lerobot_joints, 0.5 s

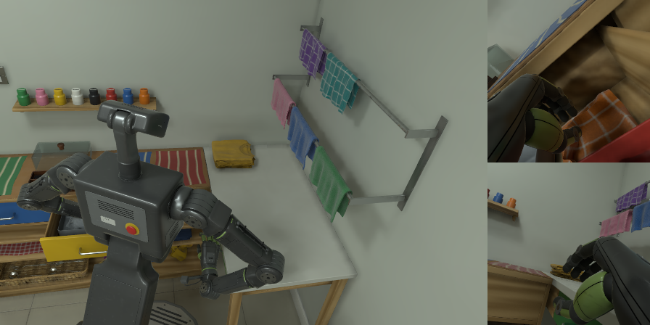R joints 10 54 -101 101 68 84 -25, 235 -147 199, 72 57 -40, 50 -3 87, 37, tips 15 21 124, 21 73 125, 4 73 125, -13 73 122, -28 75 109. L joints -3 52 -56 100 -41 -63 116, 353 350 66, 34 17 -92, -83 -40 -38, 14, tips 15 -32 125, 21 -61 125, 4 -61 125, -13 -62 122, -28 -64 109. Torso joints 471. Base. Camera -687 -517 1383, 77 19 -60, 31 -95 10
{"right_j1.pos": 9.6, "right_j2.pos": 54.3, "right_j3.pos": -101.0, "right_j4.pos": 101.3, "right_j5.pos": 67.8, "right_j6.pos": 83.6, "right_j7.pos": -24.6, "right_grip.pos": 38, "right_thumb_x.pos": 15.0, "right_thumb_y.pos": 20.9, "right_thumb_z.pos": 123.7, "right_index_x.pos": 21.0, "right_index_y.pos": 72.9, "right_index_z.pos": 125.1, "right_middle_x.pos": 4.0, "right_middle_y.pos": 72.6, "right_middle_z.pos": 125.1, "right_ring_x.pos": -12.6, "right_ring_y.pos": 72.9, "right_ring_z.pos": 121.7, "right_little_x.pos": -27.7, "right_little_y.pos": 74.9, "right_little_z.pos": 109.3, "left_j1.pos": -2.8, "left_j2.pos": 52.3, "left_j3.pos": -56.5, "left_j4.pos": 99.6, "left_j5.pos": -41.2, "left_j6.pos": -63.2, "left_j7.pos": 116.1, "left_grip.pos": 14, "left_thumb_x.pos": 15.1, "left_thumb_y.pos": -32.4, "left_thumb_z.pos": 124.6, "left_index_x.pos": 21.0, "left_index_y.pos": -61.2, "left_index_z.pos": 125.4, "left_middle_x.pos": 4.1, "left_middle_y.pos": -61.2, "left_middle_z.pos": 125.1, "left_ring_x.pos": -12.6, "left_ring_y.pos": -61.8, "left_ring_z.pos": 121.6, "left_little_x.pos": -28.0, "left_little_y.pos": -63.9, "left_little_z.pos": 109.3, "t1.pos": 471.1, "forward.pos": 0.0, "left.pos": 0.0, "turn_left.pos": 0.0}

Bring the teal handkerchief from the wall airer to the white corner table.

{"right_j1.pos": 9.6, "right_j2.pos": 54.2, "right_j3.pos": -101.0, "right_j4.pos": 101.3, "right_j5.pos": 67.8, "right_j6.pos": 83.6, "right_j7.pos": -24.6, "right_grip.pos": 38, "right_thumb_x.pos": 15.1, "right_thumb_y.pos": 20.9, "right_thumb_z.pos": 123.7, "right_index_x.pos": 21.0, "right_index_y.pos": 73.0, "right_index_z.pos": 125.1, "right_middle_x.pos": 4.0, "right_middle_y.pos": 73.4, "right_middle_z.pos": 125.1, "right_ring_x.pos": -12.6, "right_ring_y.pos": 73.6, "right_ring_z.pos": 121.8, "right_little_x.pos": -27.6, "right_little_y.pos": 75.6, "right_little_z.pos": 109.3, "left_j1.pos": -8.5, "left_j2.pos": 58.7, "left_j3.pos": -54.3, "left_j4.pos": 115.1, "left_j5.pos": -43.2, "left_j6.pos": -72.8, "left_j7.pos": 113.7, "left_grip.pos": 14, "left_thumb_x.pos": 15.4, "left_thumb_y.pos": -32.3, "left_thumb_z.pos": 123.8, "left_index_x.pos": 21.0, "left_index_y.pos": -61.1, "left_index_z.pos": 125.4, "left_middle_x.pos": 4.1, "left_middle_y.pos": -61.5, "left_middle_z.pos": 125.2, "left_ring_x.pos": -12.6, "left_ring_y.pos": -62.5, "left_ring_z.pos": 121.7, "left_little_x.pos": -27.9, "left_little_y.pos": -64.6, "left_little_z.pos": 109.3, "t1.pos": 471.1, "forward.pos": 0.0, "left.pos": 0.0, "turn_left.pos": 0.0}
